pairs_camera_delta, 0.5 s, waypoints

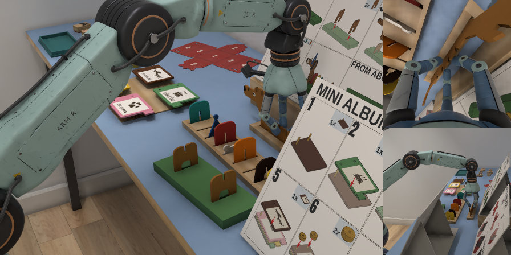R 201 -2 1227, 6 88 46, 89 -26 37, 22, tips 0 -19 146, 16 9 146, -17 10 146. Base. Camera 1429, -5 -88 -46

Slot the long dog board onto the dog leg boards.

position x=+0 y=+3 z=+2 grip=-8 thumb thumb_x=+0 thumb_y=+5 thumb_z=+0 index index_x=-4 index_y=-2 index_z=+0 middle middle_x=+4 middle_y=-2 middle_z=+0
